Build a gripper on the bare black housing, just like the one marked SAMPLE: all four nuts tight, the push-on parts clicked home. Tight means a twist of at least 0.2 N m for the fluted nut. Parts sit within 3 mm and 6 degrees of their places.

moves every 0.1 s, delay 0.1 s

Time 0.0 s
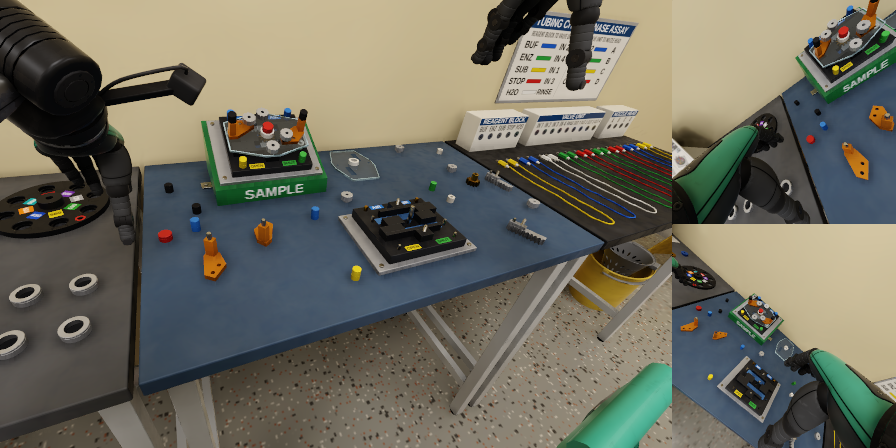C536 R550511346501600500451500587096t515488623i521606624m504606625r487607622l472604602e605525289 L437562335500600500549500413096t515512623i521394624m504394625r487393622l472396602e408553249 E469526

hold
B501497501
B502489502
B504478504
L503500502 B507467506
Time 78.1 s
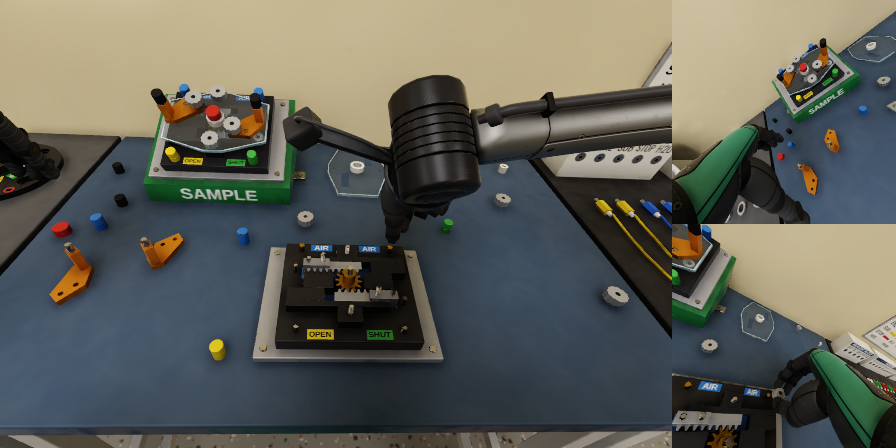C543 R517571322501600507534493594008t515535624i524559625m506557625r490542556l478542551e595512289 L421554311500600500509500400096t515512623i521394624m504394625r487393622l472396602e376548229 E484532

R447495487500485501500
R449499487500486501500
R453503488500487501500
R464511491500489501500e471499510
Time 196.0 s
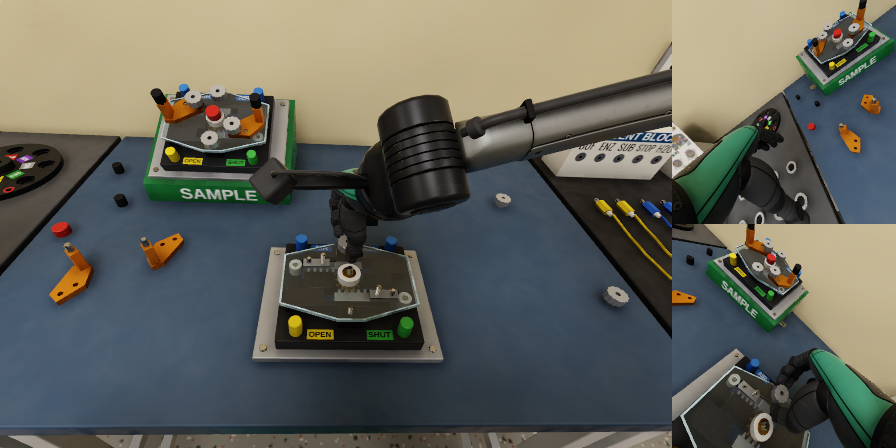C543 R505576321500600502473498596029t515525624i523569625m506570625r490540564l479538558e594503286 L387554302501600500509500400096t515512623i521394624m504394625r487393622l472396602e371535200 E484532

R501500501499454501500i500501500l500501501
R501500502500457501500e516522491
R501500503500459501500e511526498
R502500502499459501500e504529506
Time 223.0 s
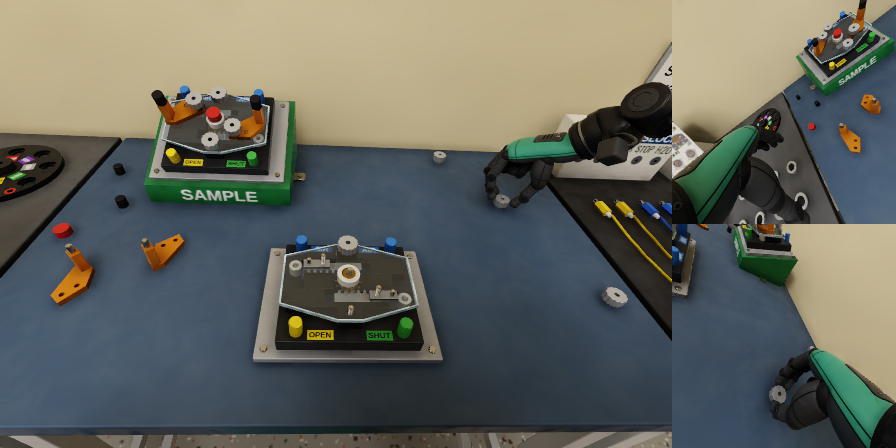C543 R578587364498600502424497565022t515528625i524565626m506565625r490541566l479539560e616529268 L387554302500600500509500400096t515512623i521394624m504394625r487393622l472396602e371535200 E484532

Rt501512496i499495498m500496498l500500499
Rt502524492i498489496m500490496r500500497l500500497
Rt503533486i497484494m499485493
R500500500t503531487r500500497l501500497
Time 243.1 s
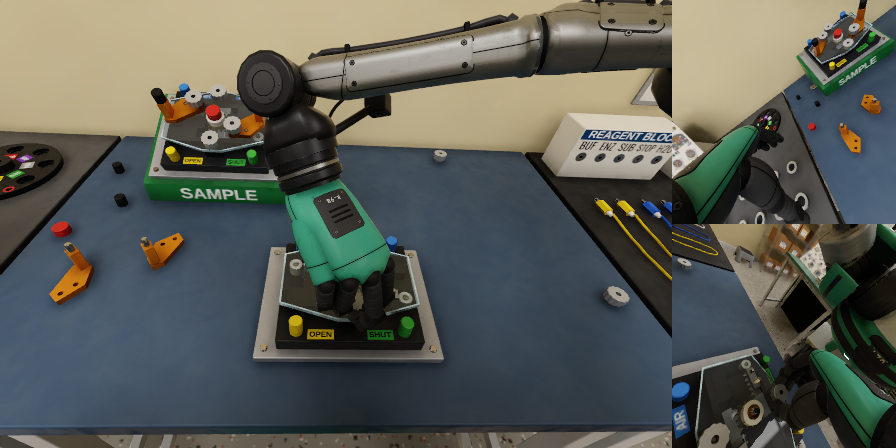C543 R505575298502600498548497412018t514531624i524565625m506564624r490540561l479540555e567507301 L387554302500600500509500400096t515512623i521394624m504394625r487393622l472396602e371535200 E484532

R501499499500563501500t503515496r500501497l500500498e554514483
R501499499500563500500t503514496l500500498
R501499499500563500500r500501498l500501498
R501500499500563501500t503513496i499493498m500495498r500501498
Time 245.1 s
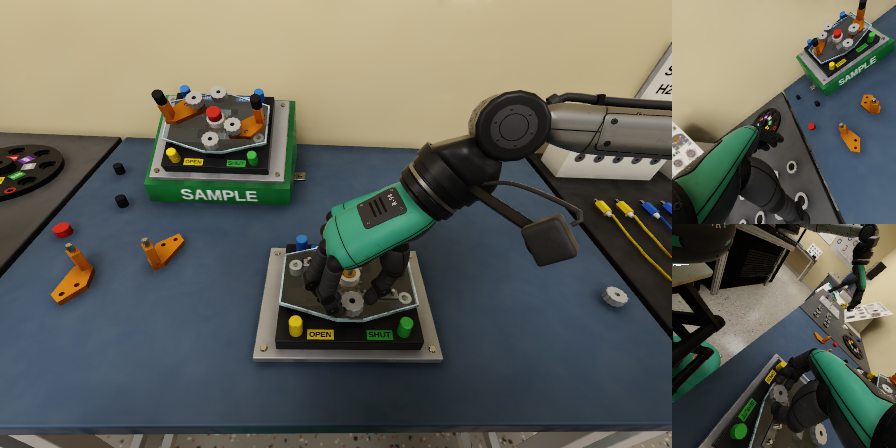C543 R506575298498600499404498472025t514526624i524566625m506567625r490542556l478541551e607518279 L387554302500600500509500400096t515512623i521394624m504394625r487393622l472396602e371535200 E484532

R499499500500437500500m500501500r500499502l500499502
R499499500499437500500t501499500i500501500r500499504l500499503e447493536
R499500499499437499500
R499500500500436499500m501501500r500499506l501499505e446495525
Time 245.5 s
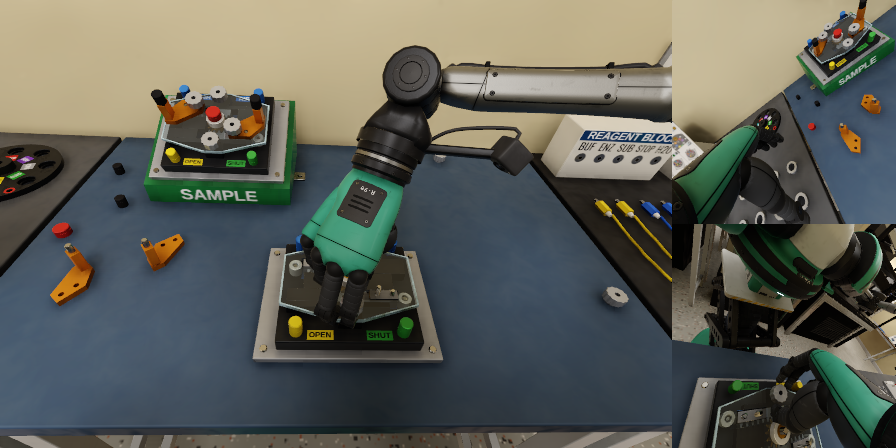C543 R506575298499600497460497409029t514524624i524569625m506568625r490541558l478541553e589515294 L387554302500600500509500400096t515512623i521394624m504394625r487393622l472396602e371535200 E484532

R499500500501436499500e447490518
R499499499501436499500r500499505l501499504e452489512
R500500499501437499500r500500502l500500502e457492508
R500499500501437499500r500500502e465488503
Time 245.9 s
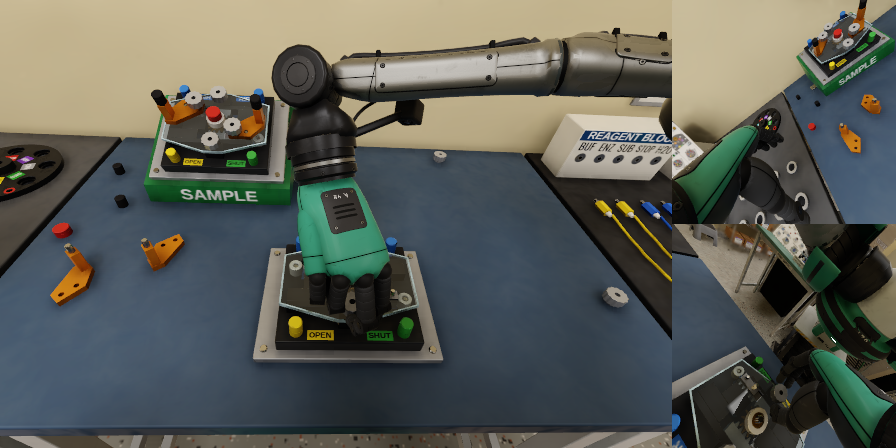C543 R505575298501600497546497411030t514524624i524569625m507569625r490540564l479539558e569513302 L387554302500600500509500400096t515512623i521394624m504394625r487393622l472396602e371535200 E484532

R500499500501437499500l500500501e472475496
R500499500501454498500e479476494
R501499499501478498500
hold
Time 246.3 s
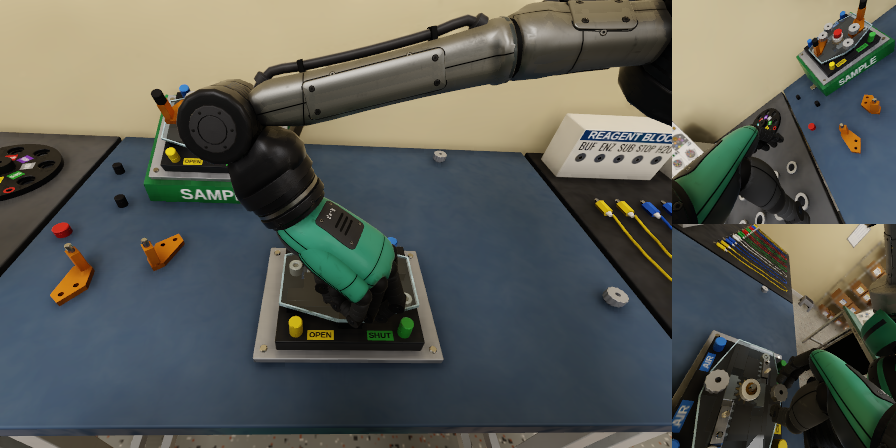C543 R505575298502600498596497472030t514524624i524569625m507569625r490540566l479539560e558506302 L387554302500600500509500400096t515512623i521394624m504394625r487393622l472396602e371535200 E484532

hold
R500499501
hold
hold
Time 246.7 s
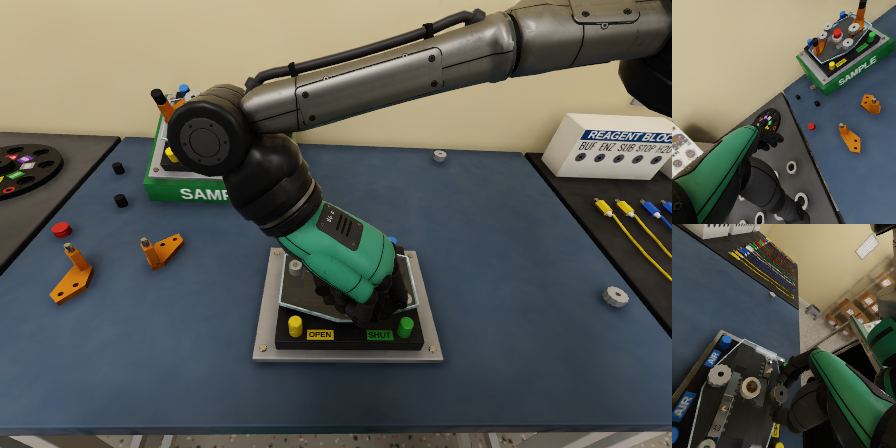C543 R505575298503600499597496476030t514524624i524569625m507569625r490540566l479539560e557505301 L387554302500600500509500400096t515512623i521394624m504394625r487393622l472396602e371535200 E484532

R500499500
hold
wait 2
Rt501504500i500497500m500497500
R500500500500502500500t501505500i500495500m500496500
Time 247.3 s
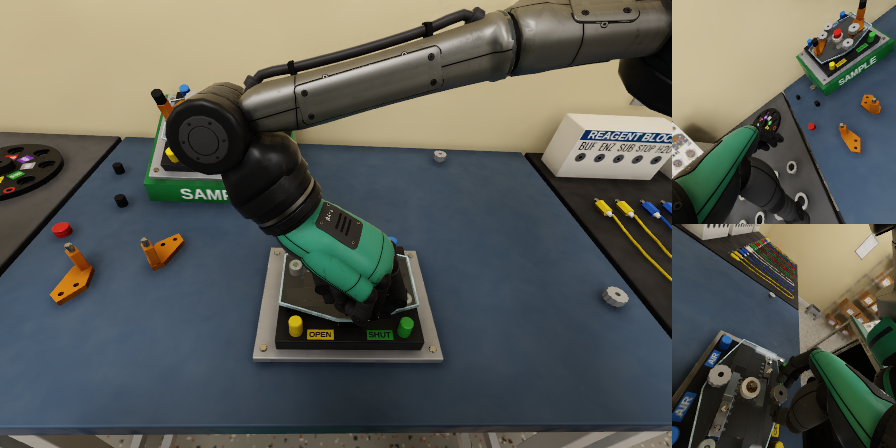C543 R505575298504600499597496476030t514524624i524569625m507569625r490540566l479539560e557505302 L387554302500600500509500400096t515512623i521394624m504394625r487393622l472396602e371535200 E484532

R500500500500505500500t500505500m500496500
R500500500500509500500t500504499i499498500m500499500r500500499
R500499500500520500500t501513496i499494498m499495498r500500497l500500498
R500500500500534500500t503521493i498490497m499490496l501500497e511503500
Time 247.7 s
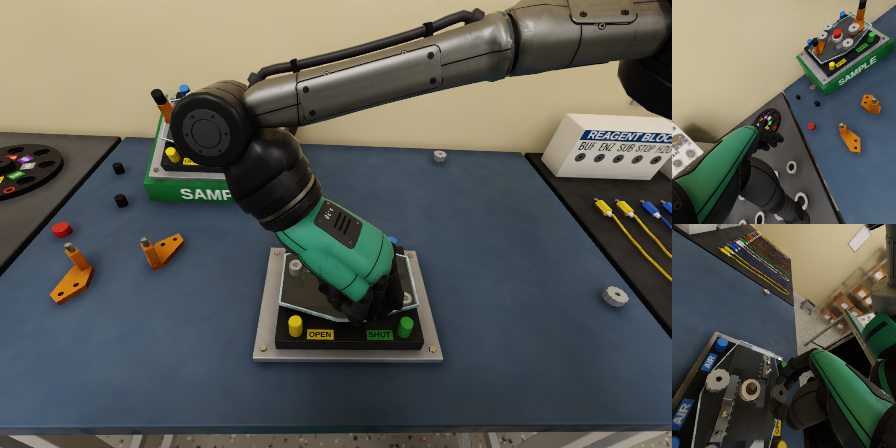C543 R505575298503600499594496467021t515529624i524566626m507566625r490540566l479539560e557505302 L387554302500600500509500400096t515512623i521394624m504394625r487393622l472396602e371535200 E484532

R501500500500549500500t503521493i498489496r500500497
R501499500500558501500t503521493i498488496m500490496r500500497l501501497e528504497
R501499500500562501500t502520493m500491497r500500497e537502493
R501499500500563500500i499489497r500500497l500500498
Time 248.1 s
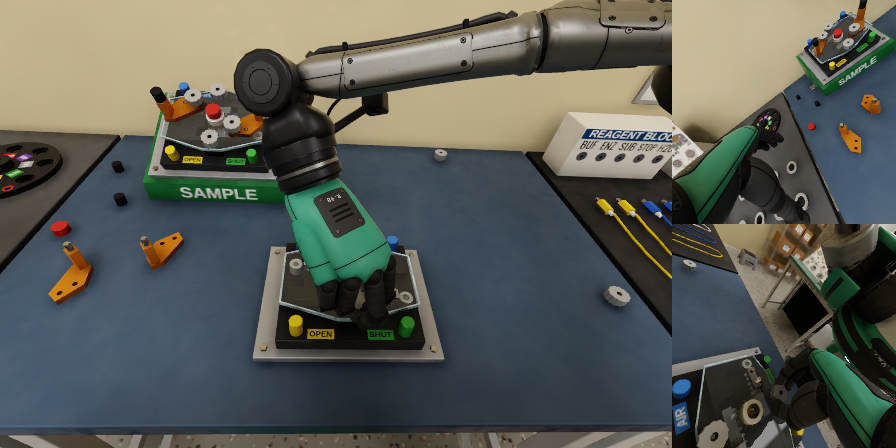C543 R505575298502600498550497414018t515531624i524565625m506565624r490540562l479540556e565507301 L387554302501600500509500400096t515512623i521394624m504394625r487393622l472396602e371536200 E484532

R501499499499563500500t502518494i499490497m500492497r500500497l500500498
R501499499499562501500t501517495i499491498m500493498l500500498
R501499499500562501500t501515496i498492498m500494498r500501497l500501498
R501499499500563500500t501513496i498493498l500501498e557517468
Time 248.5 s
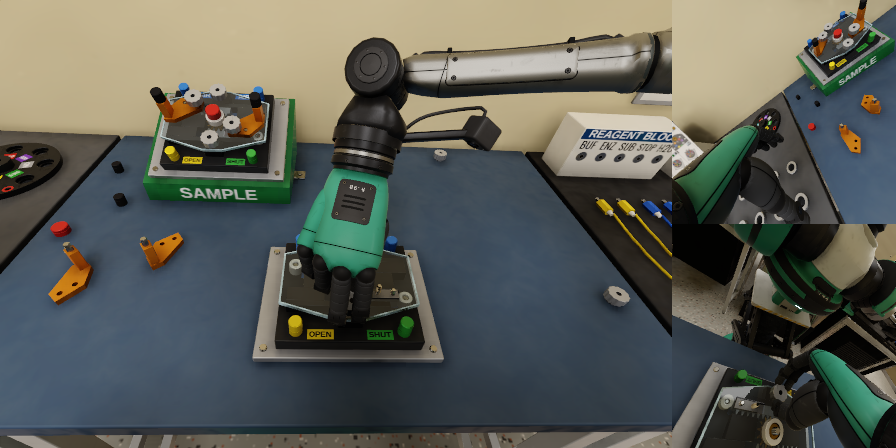C543 R505575298500600497465497406018t515531624i525564625m507565625r490540559l479540553e584510295 L387553302501600500509500400096t515512623i521394624m504394625r487393622l472396602e371535200 E484532

R501500499500563500500t501511497i498494498m499495498
R500500499500562500500t501510497i499495498m500496498r500501499l500501499e545511461
R499499499500557501500t501508498i499495499m500497499
R499499499500551501500t501509498m500496499r499502499
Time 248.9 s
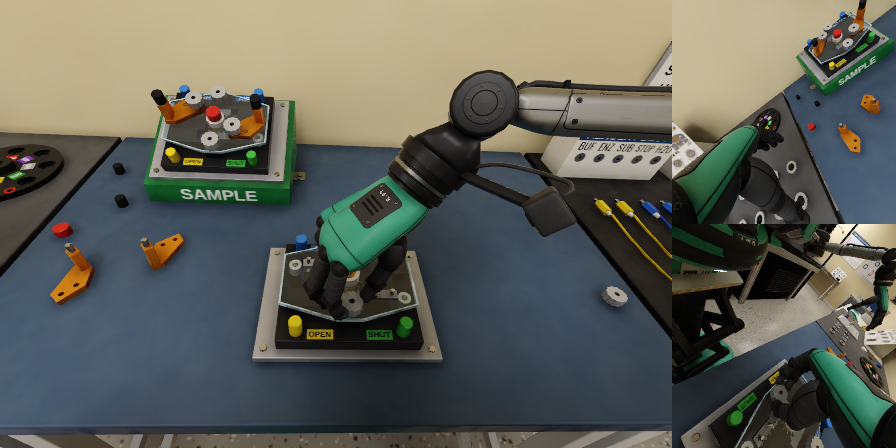C543 R506575298498600498405498467019t515530624i524564625m506565624r490541557l478541551e604515282 L387554302500600500509500400096t515512623i521394624m504394625r487393622l472396602e370535200 E484532

R499498499500540501500t502513496i499494498m500495498e517504479
R498499499500522501500i499494498
R498499500500508501500t502513497m500495499
Ri499495499
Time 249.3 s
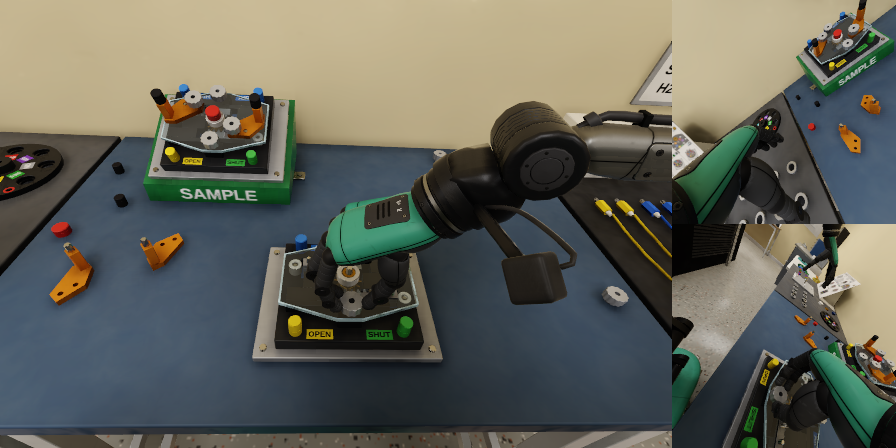C543 R505575298496600500401496513019t514529624i524563625m507564624r490543556l478542551e611518273 L387553302500600500509500400096t515512623i521394624m504394625r487393622l472396602e370535200 E484532

Rt503515496
R500499500500499499500t502509498i499497499m500498499
R500500500500497499500t500502500i500500499m500500499
R500500501500489499500t500499500i500501500m500501500
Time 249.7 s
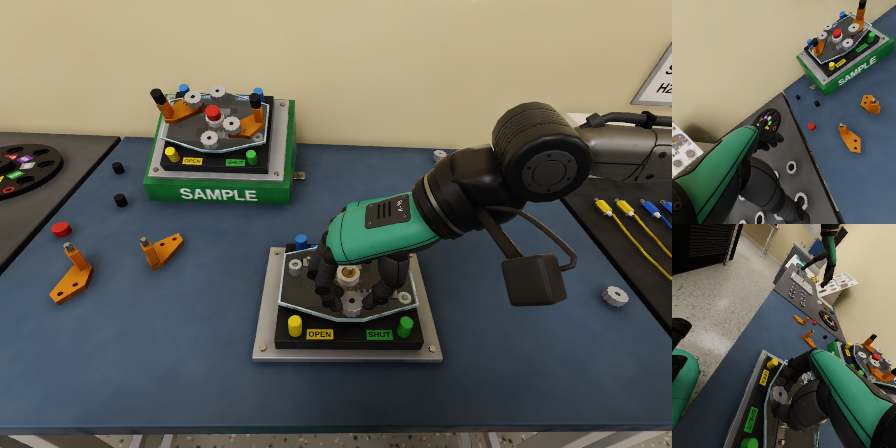C543 R505574298496600500401496513020t514528624i524563625m507564625r490543556l478542551e611518272 L387554302500600500509500400096t515512623i521394624m504394625r487393622l472396602e371535200 E484532

R500500501500473499500t500499500i500502500m500502500
R501501501500457499500t500498499i500502500m500502500
R501501501500445499500t500498500i500503500m500503500
R500500501499439500500t500497500
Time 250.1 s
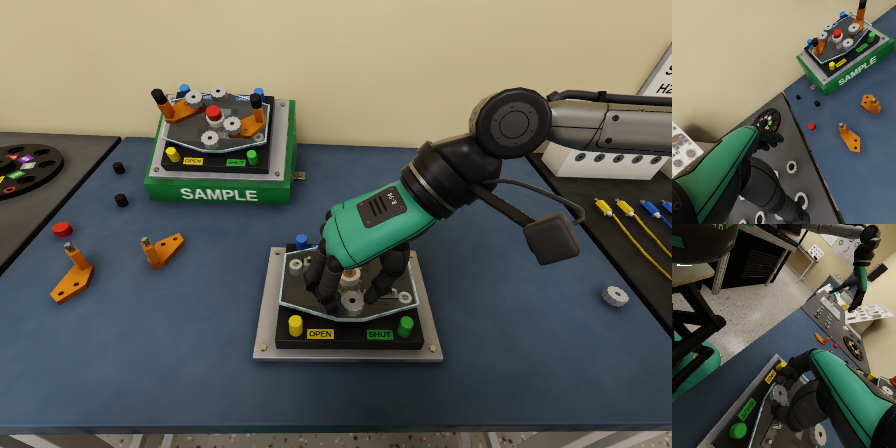C543 R506575298498600499405498470025t514526624i524566625m507566625r490543556l478542551e608517277 L387554302500600500509500400096t515512623i521394624m504394625r487393622l472396602e371535200 E484532

R498500500499437500500t500498500
R498500500499436500500e448494538
R499500500500436500500m500501500r500498503l500500502
R499499500500436499500t501500500i500501500r500498506l501498505e444493527
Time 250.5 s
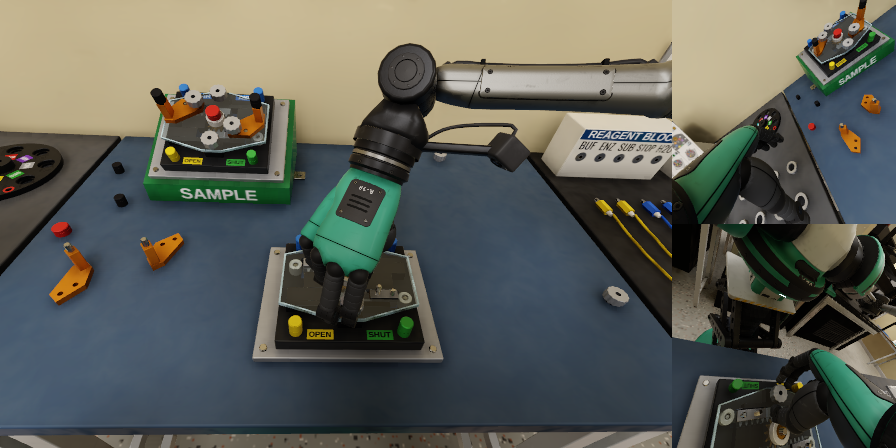C543 R505575298499600497463497407029t514524624i524568625m506568625r490543556l478542551e591515293 L387554302500600500509500400096t515512623i521394624m504394625r487393622l472396602e371535200 E484532

R499500499500437499500m500501500r500498506l500499503e445493521
R499500499500437499500r500500502l501498505e450490514
R500500500501437499500r500500502e456490508
R500499500501436499500i500501500r500500502
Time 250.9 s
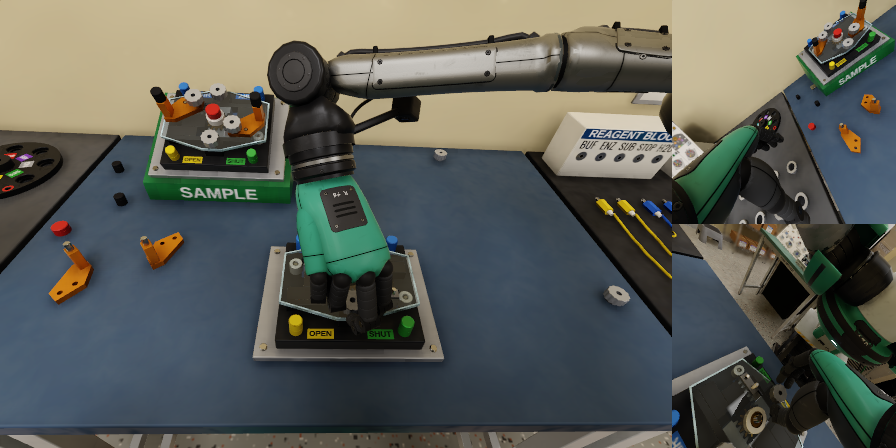C543 R505575298501600497549497413030t515524624i524569625m507569625r490540562l478540557e571512301 L387553302500600500509500400096t515512623i521394624m504394625r487393622l472396602e371535200 E484532

R500499499501436499500l500500502e470482499
R500500499501446499500r500500502e478474494
R500498500502469499500r500500502
R501500500501489499500r500500502
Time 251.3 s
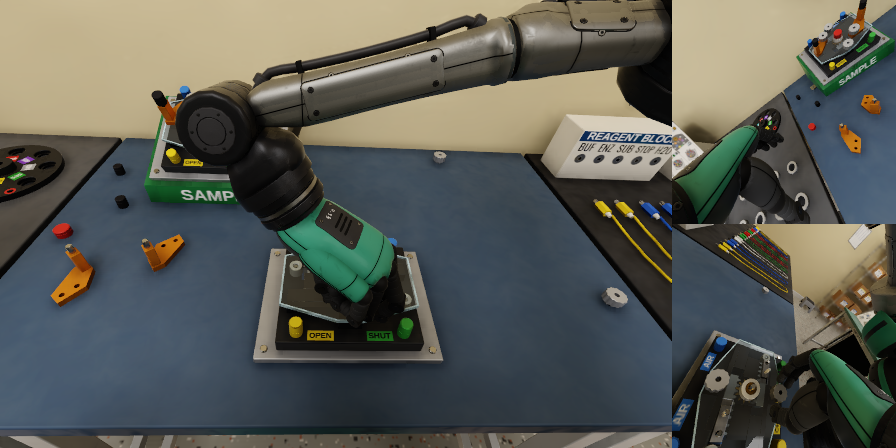C543 R505575298502600498597497474030t515524624i524569625m507569625r490540564l478539559e558506302 L387554302500600500509500400096t515512623i521394624m504394625r487393622l472396602e371535200 E484532

hold
hold
hold
hold
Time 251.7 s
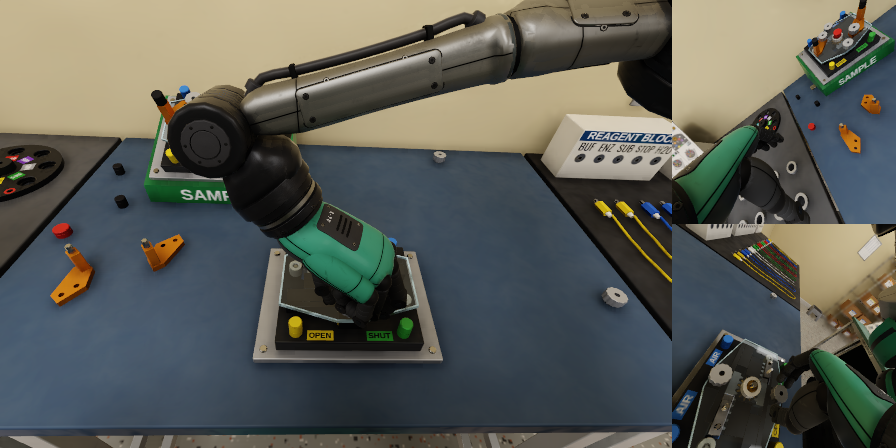C543 R505575298503600499597497478030t515524624i524569625m507569625r490540566l478539559e557505302 L387554302500600500509500400096t515512623i521394624m504394625r487393622l472396602e371535200 E484532

hold
hold
R500500500500501500500t500502500m500499500
R500500499500503500500t500505500i500496500m500496500
R500500499500505500500
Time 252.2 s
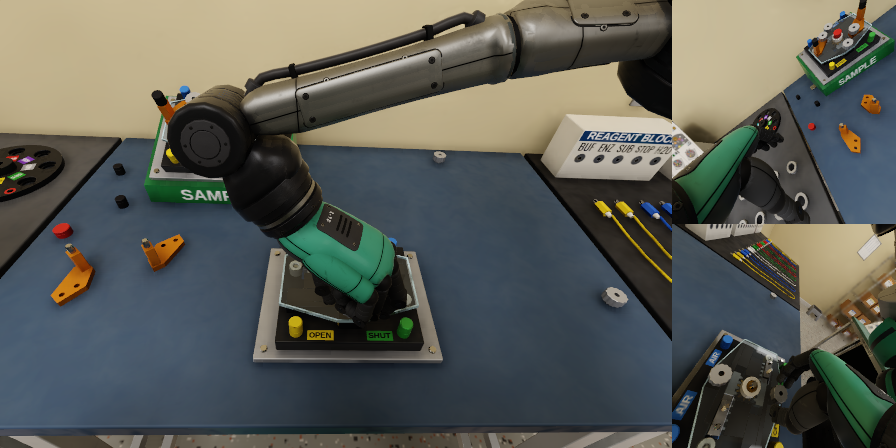C543 R505575299503600499597497477030t515524624i524569625m507569625r490540566l478539559e557505302 L387554302500600500509500400096t515512623i521394624m504394625r487393622l472396602e371535200 E484532

R501500500500508500500t500504500m500496500
R501500501500520500500t501505499m500498499e504501500
R501500501500535500500t502518494i499493498m499492497r500500498l501500498
R500499501500549500500t504528489i498488496m499488494r500500497e516503499
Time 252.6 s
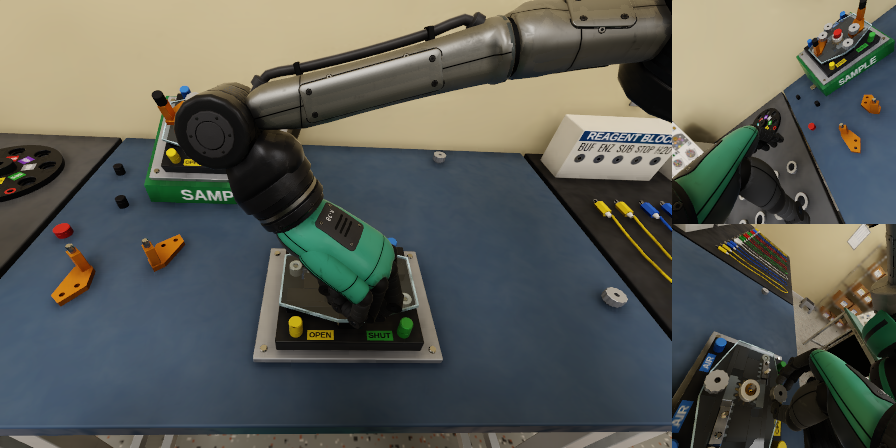C543 R505576298503600499593497463022t515528624i524566625m507565625r490540566l478539559e558506302 L387554302500600500509500400096t515512623i521394624m504394625r487393622l472396602e371535200 E484532

R501500500500558500500t504528489i498487496m499487495l501500497
R502499500500562500500t503526490r500500497e537505494
R502499499499563500500t502522492i498489497m500489496r500500497l501500498e543504490
R502499499499563501500t503521492i498490497m500490496l501500498e551511486
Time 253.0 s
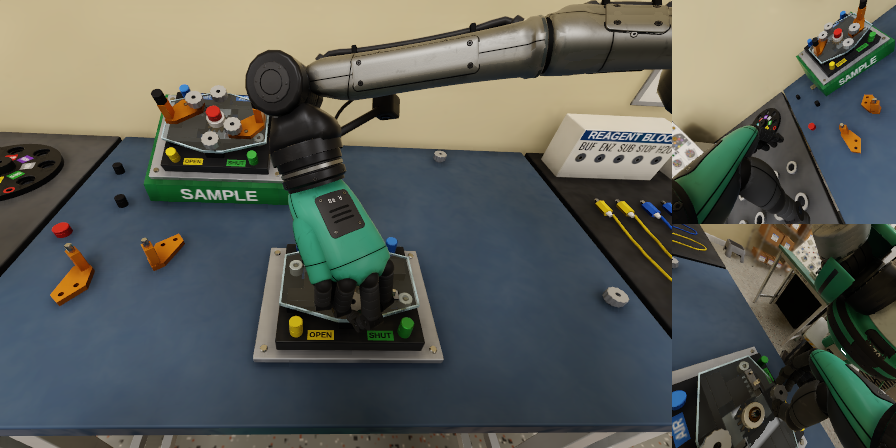C543 R505575298502600498542497409018t515531624i524564625m505564624r490540563l479539556e568507301 L387554302501600500509500400096t515512623i521394624m504394625r487393622l472396602e371535200 E484532

R501499499500563501500t503519494i499491498m500491497r500500497l500500498
R501500499500563501500t503517495i499493498m500493498l500500498
R501499499500564500500t502515496i499494498r500501497l500500498
R501500499500564500500t502512497i499495499m500494498l500501498
